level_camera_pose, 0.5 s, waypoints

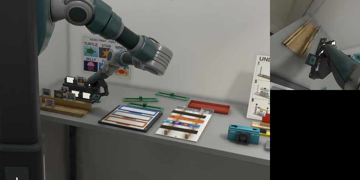R -151 589 1687, 8 98 15, -93 1 38, 27, tips 16 18 107, 16 76 108, 6 45 63, -10 43 56, -22 41 51. Base. Camera 651, 1 31 95, 100 -4 0
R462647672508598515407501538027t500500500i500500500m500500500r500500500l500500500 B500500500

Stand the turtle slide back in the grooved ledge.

R452643666526574562407500538011t500504499i501495499m500500501l501500501
